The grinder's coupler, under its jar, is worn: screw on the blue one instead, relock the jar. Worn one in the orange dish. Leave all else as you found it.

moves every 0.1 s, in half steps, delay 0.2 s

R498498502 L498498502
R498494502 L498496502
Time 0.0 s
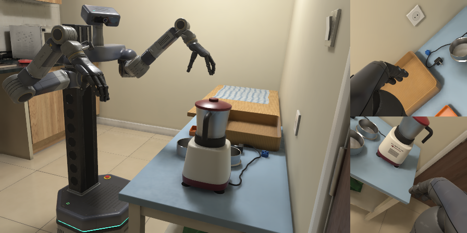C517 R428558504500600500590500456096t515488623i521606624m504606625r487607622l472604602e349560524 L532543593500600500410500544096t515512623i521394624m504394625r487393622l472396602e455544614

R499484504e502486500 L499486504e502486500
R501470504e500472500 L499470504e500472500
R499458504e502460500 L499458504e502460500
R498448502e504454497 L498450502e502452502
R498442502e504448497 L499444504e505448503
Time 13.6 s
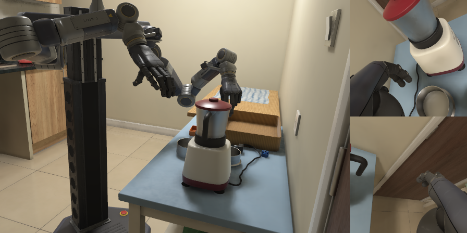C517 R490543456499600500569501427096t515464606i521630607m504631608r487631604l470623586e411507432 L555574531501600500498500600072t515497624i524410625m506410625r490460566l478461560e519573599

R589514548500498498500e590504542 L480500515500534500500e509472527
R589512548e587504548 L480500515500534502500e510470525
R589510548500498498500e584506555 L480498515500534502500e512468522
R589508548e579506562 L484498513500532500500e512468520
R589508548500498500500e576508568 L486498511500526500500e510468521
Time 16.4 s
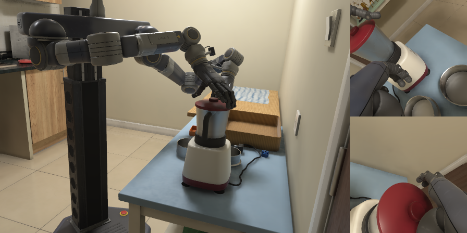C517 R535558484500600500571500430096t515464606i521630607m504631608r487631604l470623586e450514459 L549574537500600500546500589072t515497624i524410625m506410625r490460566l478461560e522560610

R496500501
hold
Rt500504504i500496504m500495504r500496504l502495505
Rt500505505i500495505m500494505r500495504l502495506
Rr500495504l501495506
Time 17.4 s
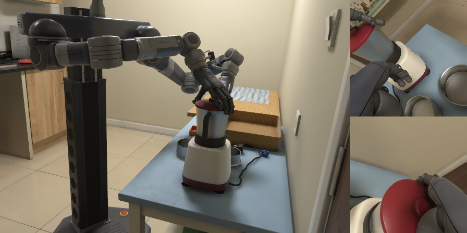C517 R535560484500600500571500430096t515470612i521625612m504622616r487623611l472613596e450515458 L549574537500600500546500589072t515497624i524410625m506410625r490460566l478461560e522560610

Rt500503502r500494504l500496503
Rt500503502r500499500l500493505
Rt500504503l500497502
Rt500504502
Rt500504502
Rt500503502r500501500
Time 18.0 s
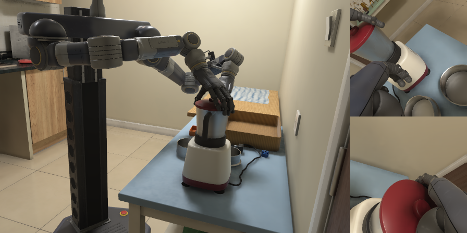C517 R535560483500600500571500430096t515478617i521625612m504621616r487618614l471608600e450515458 L549574537500600500546500589072t515497624i524410625m506410625r490460566l478461560e522560610

hold
Rt500502501
Rt500502501
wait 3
Rt500499500i500498501r500499500l501503498
Rt501515504i500490505m500495502r500497501l501506495
Rt502536506i499481508m500489503r500494502
Rt503552502i499474509m500484503r500493503
Rt502546502i499475509m500484503r501492503
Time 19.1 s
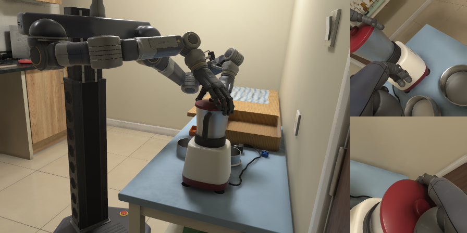C517 R535560484500600500571500430096t515487621i521622613m504619617r487618615l473611597e450515458 L549574537500600500546500589072t515497624i524410625m506410625r490460566l478461560e522560610

Ri499474509
Rm501484503r501491503
Rt501542501
Rr501492503
hold
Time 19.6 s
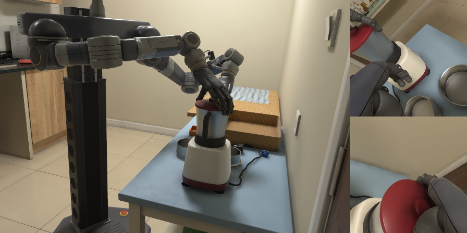C517 R535560484500600500571500430096t515492622i522621613m504619617r487617615l473611597e450515458 L549574537500600500546500589072t515497624i524410625m506410625r490460566l478461560e522560610

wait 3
R496500501498496500500
R496500501498488500500e493494493
R494500501500478500500
R494500501500468500500t496542500m502484503r503492503
R494500501500462500500
R494500501498462498500t494541500
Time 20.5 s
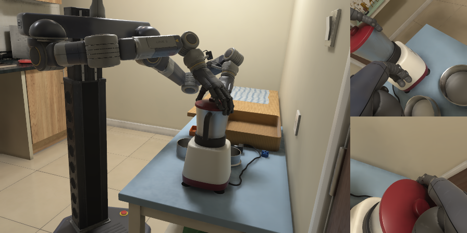C517 R534560483500600501579501438096t519492622i520621613m503618617r486616615l473611597e447515455 L549574537500600500546500589072t515497624i524410625m506410625r490460566l478461560e523561610

R494500501498462498500
R494498501500462500500t494541500
R494498501500462500500e478506479
R494498499500462500500
R494498499500462500500
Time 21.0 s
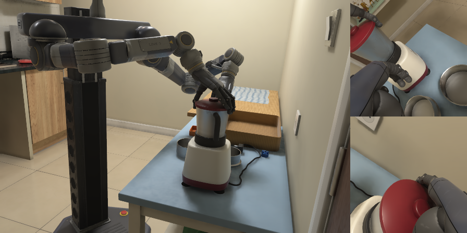C517 R534560483500600500595500467096t515491622i521621613m504618617r487617615l473611597e441517448 L549574537500600500546500589072t515497624i524410625m506410625r490460566l478461560e523561610

R494498499500464500500
R494498499498464500500
R493498497498464500500
R493498497500464500500
R493498497500464500500e493514497
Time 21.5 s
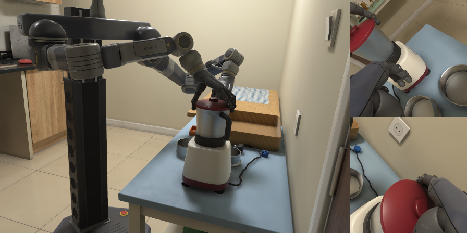C517 R533560482500600500600500501096t514491622i522621614m504618617r487617615l473612597e438522445 L549574537500600500546500589072t515497624i524410625m506410625r490460566l478461560e523561610

R493498497500464500500
R493498497498464500500t499541501i499476508m501483504r502490504
R493498497498464500500
R493498497500466500500
R493498497500466500500
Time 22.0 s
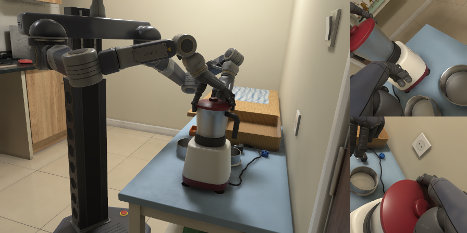C517 R533559482500600500594500535096t513491622i522621614m504618617r487617615l473612597e438526445 L549574537500600500546500589072t515497624i524410625m506410625r490460566l478461560e522561610

R493498497498466500500e514500512
R496496499498478500500
R496492499
R496488499t500541501i498476508r502489504
R496484499
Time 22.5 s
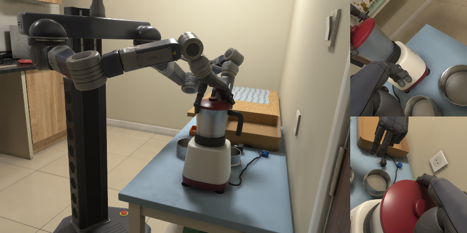C517 R533559481500600500582500558096t513491622i522620614m504618617r488617615l473612597e440527447 L549574537500600500546500589072t515497624i524410625m506410625r490460566l478461560e522560610

hold
hold
Rt501541501
hold
R496492501
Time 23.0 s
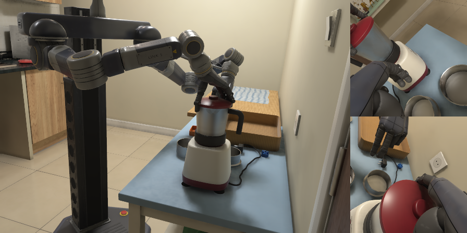C517 R533558481500600500582500558096t514491622i522620614m504618617r488616616l473612596e440526447 L549574537500600500546500589072t515497624i524410625m506410625r490460566l478461560e522560610

R496482501
R494470501 L495498497500502500500
R492456501 L491498481500508500500e515484493
R482448501 L487498460500514500500e527470489
R449462488 L482500438500522500500e539472465
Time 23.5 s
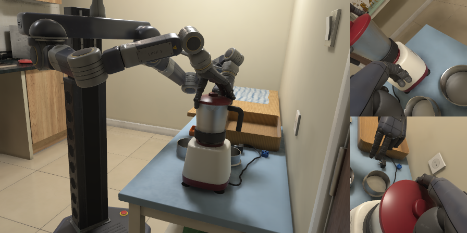C517 R532553481499600500582501558096t516490622i522620614m504618618r488616616l472613596e441524447 L548574536500600500548500588072t515497624i524410625m506410625r490460566l478461560e524559610

R415486474 L477500423500528500500e545480442
R399500466 L476498415500530498500e545482430
R397500466 L476498415500532498500e542482424
R398500470 L476500417500532500500e537480419
R398502472 L476500419498530500500e531482416
